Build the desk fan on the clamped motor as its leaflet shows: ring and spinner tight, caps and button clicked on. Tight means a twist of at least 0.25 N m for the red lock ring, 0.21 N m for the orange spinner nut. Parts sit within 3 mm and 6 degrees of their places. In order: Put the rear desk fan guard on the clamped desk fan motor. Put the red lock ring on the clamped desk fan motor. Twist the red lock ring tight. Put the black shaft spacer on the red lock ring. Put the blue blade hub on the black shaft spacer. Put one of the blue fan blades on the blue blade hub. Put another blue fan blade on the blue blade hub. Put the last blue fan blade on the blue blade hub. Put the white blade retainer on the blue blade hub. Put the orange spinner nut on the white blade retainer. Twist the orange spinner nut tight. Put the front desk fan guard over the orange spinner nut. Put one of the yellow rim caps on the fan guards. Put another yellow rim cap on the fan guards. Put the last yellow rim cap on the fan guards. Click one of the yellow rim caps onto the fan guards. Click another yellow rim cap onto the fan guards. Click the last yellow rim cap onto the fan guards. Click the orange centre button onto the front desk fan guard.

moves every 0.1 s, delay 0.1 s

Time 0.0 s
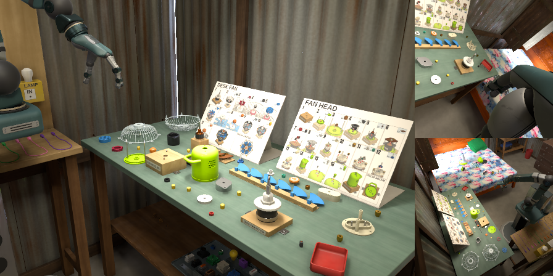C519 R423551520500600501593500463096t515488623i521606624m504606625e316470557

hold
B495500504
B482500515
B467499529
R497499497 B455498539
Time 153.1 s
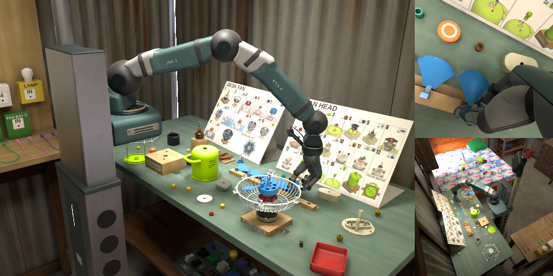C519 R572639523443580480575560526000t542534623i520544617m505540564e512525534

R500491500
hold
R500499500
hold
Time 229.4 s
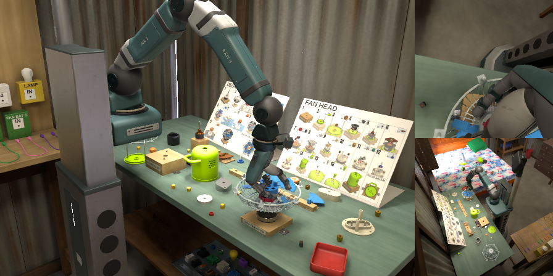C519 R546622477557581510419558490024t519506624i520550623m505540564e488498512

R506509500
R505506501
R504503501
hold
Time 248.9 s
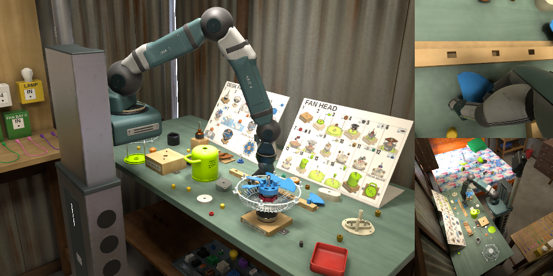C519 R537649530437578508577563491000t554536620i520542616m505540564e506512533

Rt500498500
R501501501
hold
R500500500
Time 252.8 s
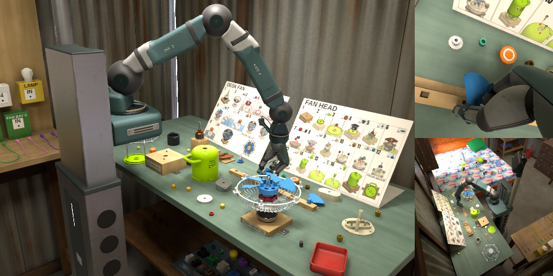C519 R551640548442580484577561521000t544535622i521541616m505540564e507511547

R501500501
hold
hold
hold
R501503501500497500500
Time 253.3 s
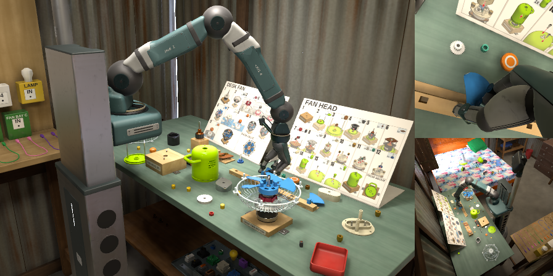C519 R552640548442580483577560523000t544535622i521541616m505540564e507511547

R501507501500493500500
R502510502500491500500
R502510502500491500500
R501508501500494500500
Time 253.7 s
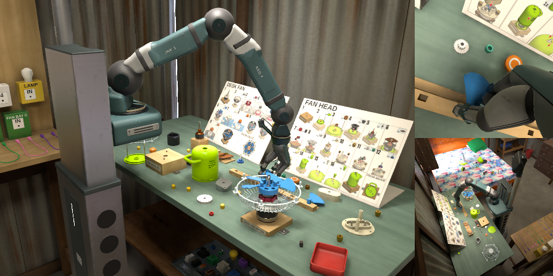C519 R553643549444580477574560530000t544535622i521541616m505540564e509514548

R500505500
R500503500
R500502500
R500502500
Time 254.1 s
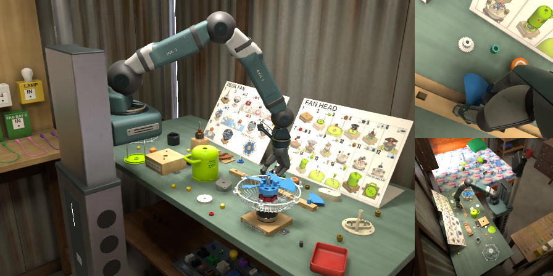C519 R553645549445580475573560533000t544535622i520541616m505540564e509515548

hold
hold
R499501499
R498501499
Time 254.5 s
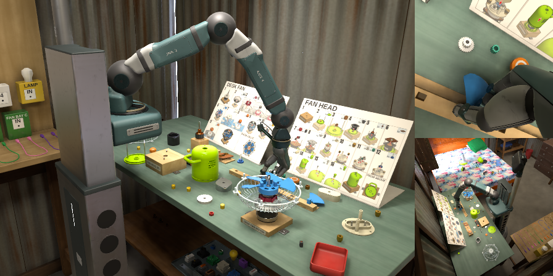C519 R553646549445580475573560533000t544535622i520540616m505540564e509515548

R498502499
R498503499
R499504499
R500504500
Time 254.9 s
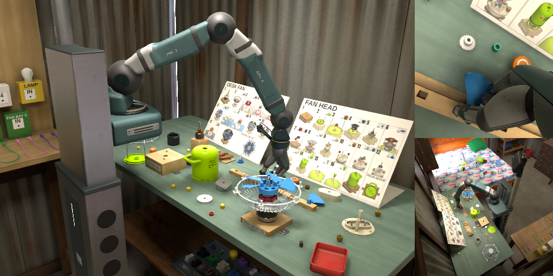C519 R552647548445580475573560533000t544535622i520541616m505540564e510516548

hold
hold
hold
Rt500501500
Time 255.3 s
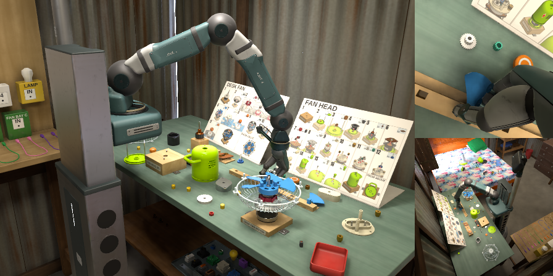C519 R552647548445580475573560533000t544535622i520540616m505540564e510516548

hold
R500500500
Rt500502500
hold
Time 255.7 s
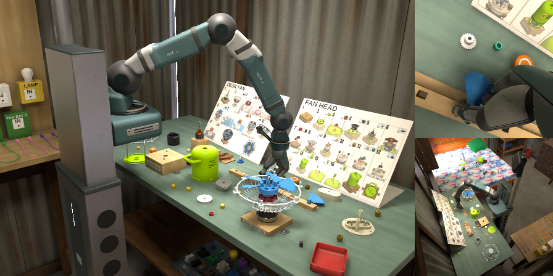C519 R552647548445580475573560533000t545534623i520540616m505540564e510516548

Rt501501500
hold
hold
Rt502501500
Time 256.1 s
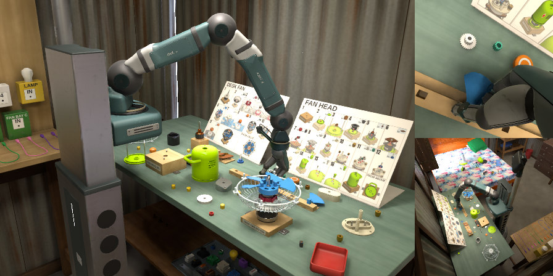C519 R552647548445580475573560533000t546535623i520540616m505540564e510516548

hold
Rt502501499
Rt502500499
Rt508500497
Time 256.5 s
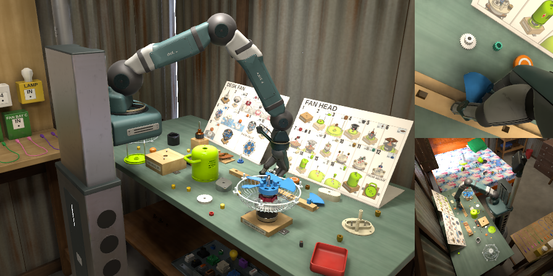C519 R552647548445580475573560533000t549536622i520540616m505540564e510516548

hold
hold
hold
R500499500
R501497499
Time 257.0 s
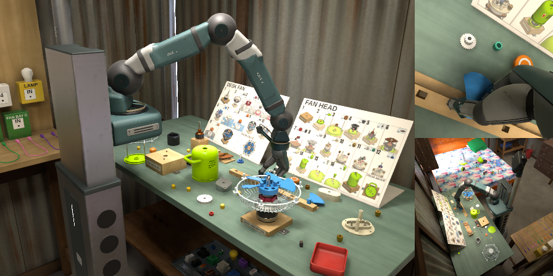C519 R552647548445580475573560533000t556535619i520540616m505540564e510516548

R500492499500502500500
R499488499500504500500
R498487498500505500500
R498488498500506500500
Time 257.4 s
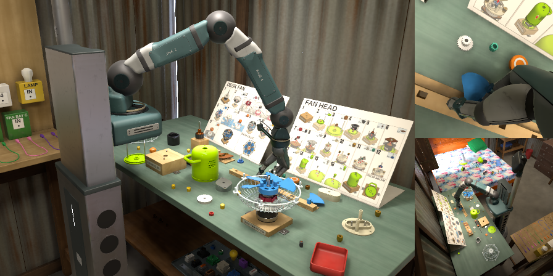C519 R552644548445580477574560530000t556535619i520540616m505540564e508513548

R499492499500504501500
R500497500500502501500
hold
hold
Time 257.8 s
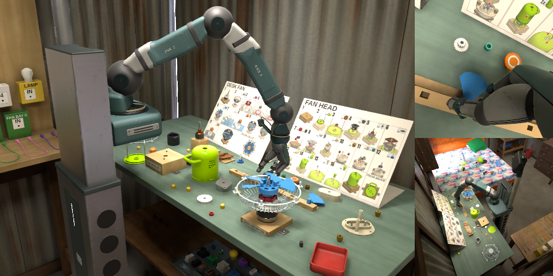C519 R552641548443580480575560526000t556535619i520540616m505540564e507511547

R500503499
R501506499
R501509500
R500511500
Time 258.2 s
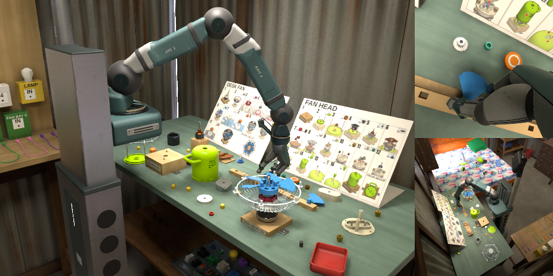C519 R552643547443580480575560526000t556535619i520540616m505540564e508513547

R500511500
R500509500
R500506500
R500503500
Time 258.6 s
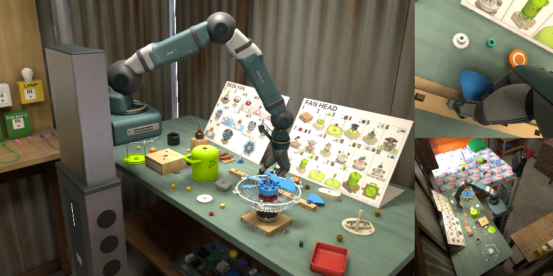C519 R552647547443580480575561526000t556535619i520540616m505540564e510516547

hold
hold
hold
R500500501t498500501
R499500502
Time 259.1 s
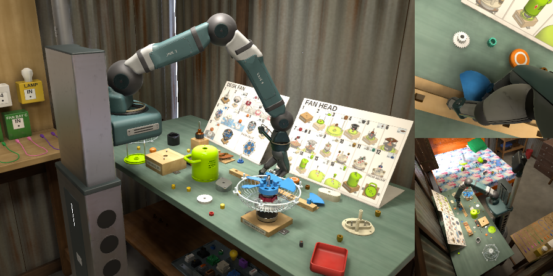C519 R552647548443580480575560526000t556535620i520540616m505540564e510516547

hold
Rt498500500
Rt498500500
hold
Rt496498502
hold
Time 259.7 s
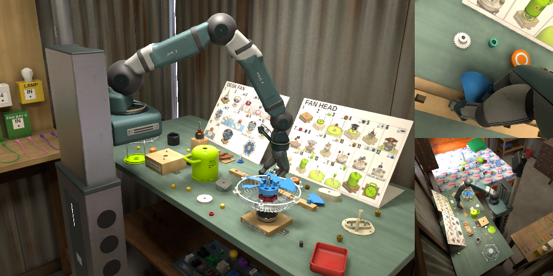C519 R552647548443580480575560526000t552535621i520540616m505540564e510516547

Rt496498502
Rt496498501
Rt496498501
Rt496498501
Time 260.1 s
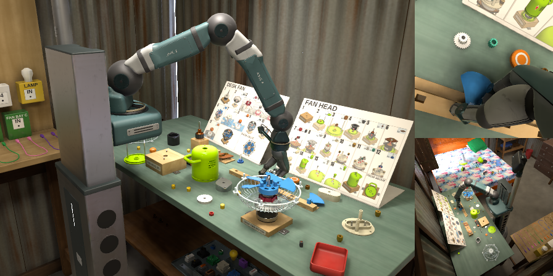C519 R552647548443580480575560526000t546532623i520540616m505540564e510516547

Rt496500501
Rt496501501
Rt496503500
hold
Rt496504500
Rt497504500
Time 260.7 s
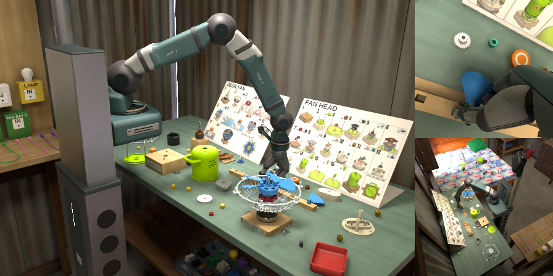C519 R552647548443580480575560526000t544532623i520541616m505540564e510516547

Rt497505500
hold
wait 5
R500498500
R500495500
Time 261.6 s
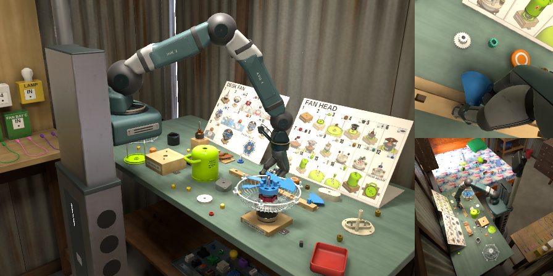C519 R552647548443580480575560526000t544533623i521541616m505540564e510516547

R500493500
R500489501
R500486501
R500483500
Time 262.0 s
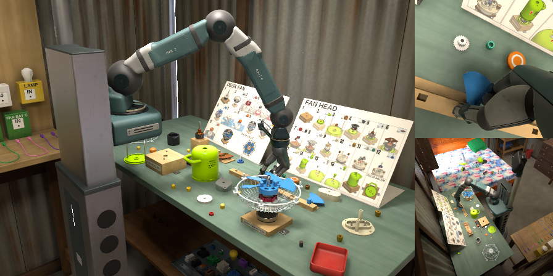C519 R552643548443580480575560526000t544535623i521541616m505540564e508513548

R500482500
R500485500
R499491500
hold
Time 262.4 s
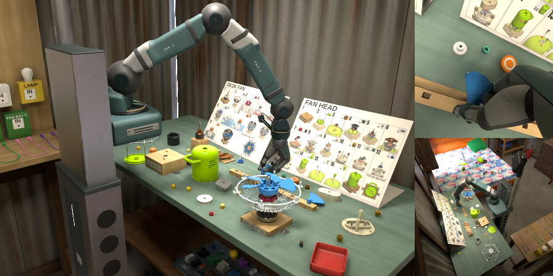C519 R552636548443580480575560526000t544535623i521541616m505540564e505508548

R500499500
hold
hold
R500495498500502500500
R501488495500505500500
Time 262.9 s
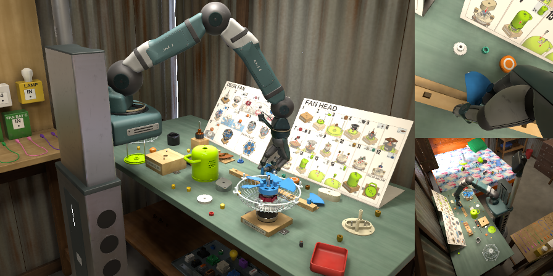C519 R552635548443580481576560525000t544535623i521541616m505540564e505508547

R502474486500512500500
R503460477500519500500
R503453467500524500500
R503453458500528500500
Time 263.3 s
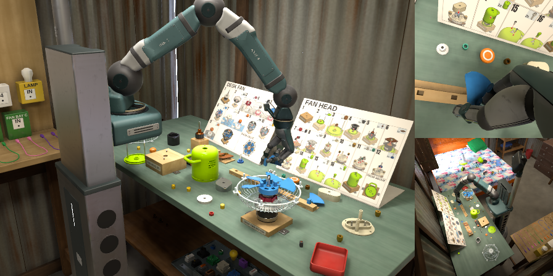C519 R553620539440580496580560505000t544535623i521541616m505540564e498499542

R502457450500531500500
R500463446500532500500
R497472442500533501500
R494481439500533501500
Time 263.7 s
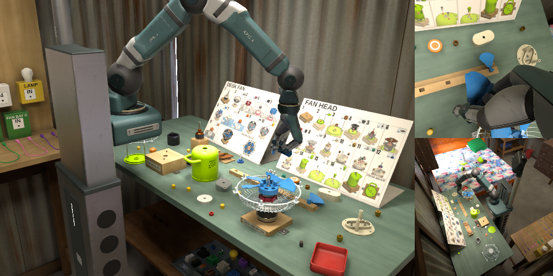C519 R552604517445580525573560467000t544535623i521541616m505540564e490492531

R492493438500533500500
R489504440500532500500
R487514446500529500500
R487521456500525500500
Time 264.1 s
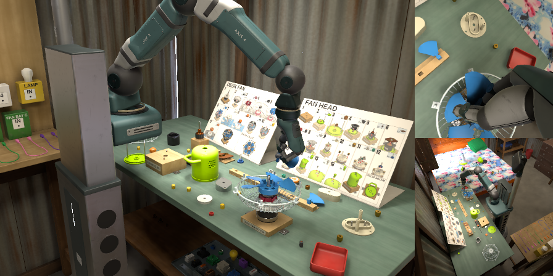C519 R548604492463580548549560437000t544535623i521541616m505540564e487494518

R490522469500519500500
R493519481500513500500
R496512490499507499500
R498506496499503499500
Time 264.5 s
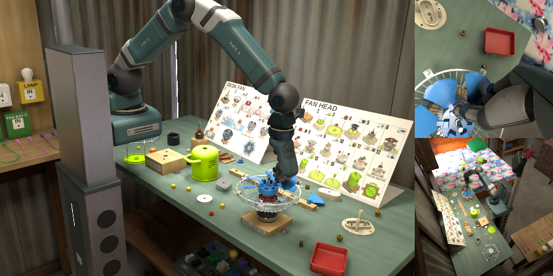C519 R545612482474580554534560428000t544535623i521541616m505540564e487498512

R499502499500501500500
R500501500
hold
R500500500
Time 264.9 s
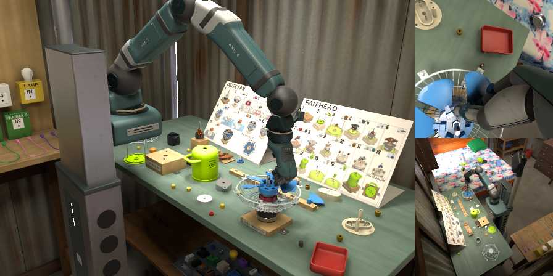C519 R545613482475580555533560428000t544535623i521541616m505540564e487499512

hold
R498503501500502500500
R497506502500504500500
R495509503500506500500
R494510504500506500500
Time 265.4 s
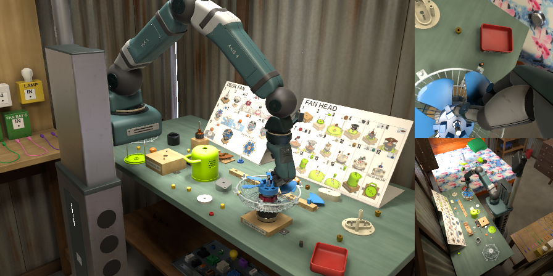C519 R544614483477580556531560426000t544535623i521541616m505540564e487499511

R497508502
R499505501500502500500
R500503500
R500502500
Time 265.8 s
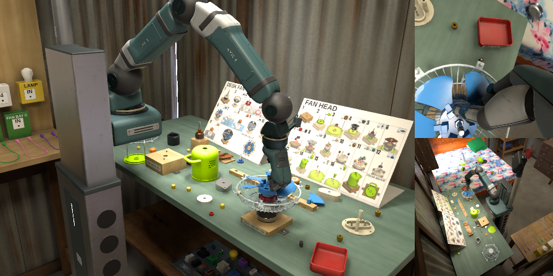C519 R543617483480580557526560425000t544535623i520541616m505540564e488499511

R500502500
R500502500t496499501
hold
hold
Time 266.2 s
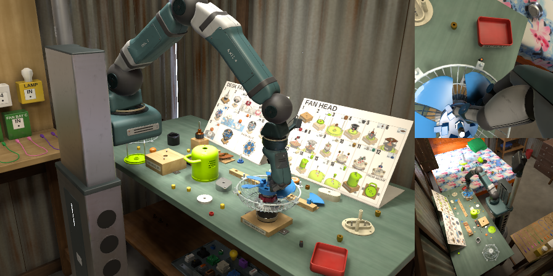C519 R543618483480580557527560425000t543533624i520540616m505540564e488500511

Rt496499500
hold
Rt497501500
hold
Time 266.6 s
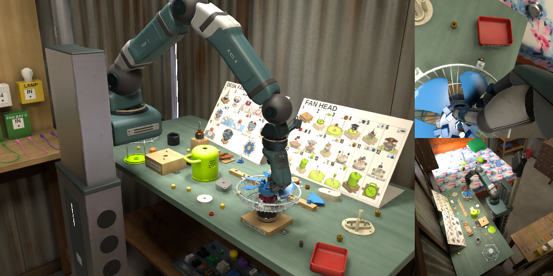C519 R543618483480580557526560425000t542531623i520541616m505540564e488500511

hold
R499500500
R499501501
hold
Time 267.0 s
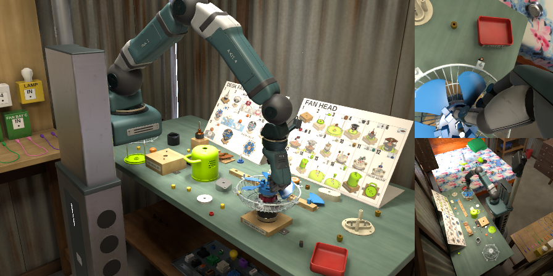C519 R543618483480580557527560425000t542532624i521541616m505540564e488500511

R500502501
hold
hold
R499500500t497504500
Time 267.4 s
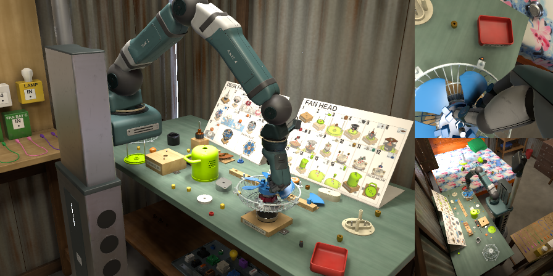C519 R543619484480580557527560425000t542532624i521541616m505540564e488500511

R499499500t497505500
R500496500
R501493500t497506499
R501492499
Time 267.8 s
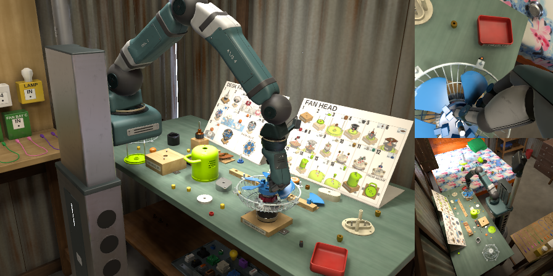C519 R543617484480580557526560425000t542533624i521542617m505540564e487499511

R501493498t498505499
R501495498
R501497499
hold
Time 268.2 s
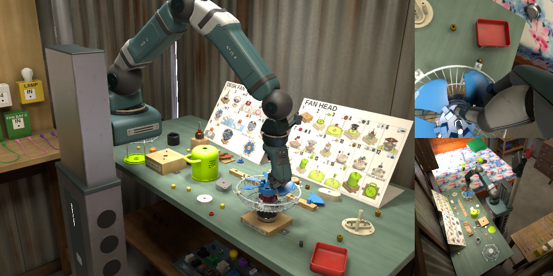C519 R543615483480580557527560425000t543535623i521542617m505540564e487498512

hold
hold
R501503501500495500500
R501505501500492500500
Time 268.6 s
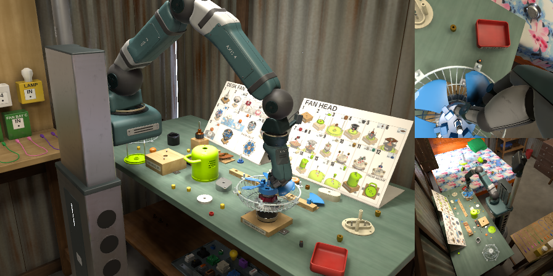C519 R544615483479580557527560425000t543536623i521542617m505540564e487499511

R501506501500494500500
R500505500500497499500
R499504500
R499503500500500500500
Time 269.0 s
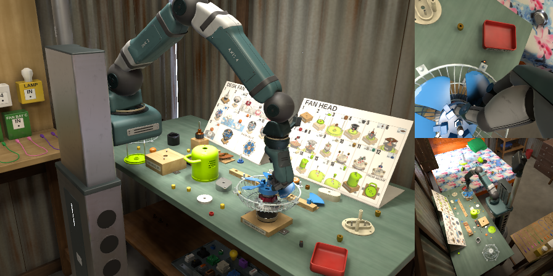C519 R544617483475580555533560427000t543535623i521541616m505540564e488500511

hold
R500502500
hold
hold
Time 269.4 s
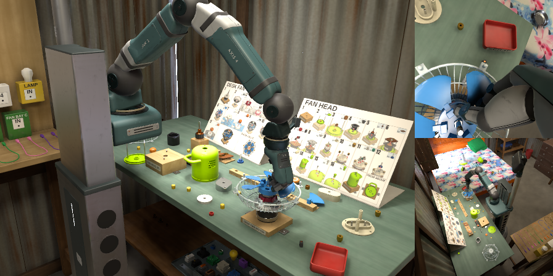C519 R543618483475580555533560427000t543535623i520540616m505540564e488500511

hold
R500501501
R501501502
R501502503500499500500
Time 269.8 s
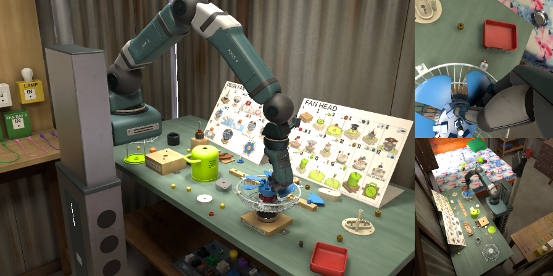C519 R544618484475580555533560427000t543535623i520540616m505540564e488500511

hold
R500503501
hold
hold
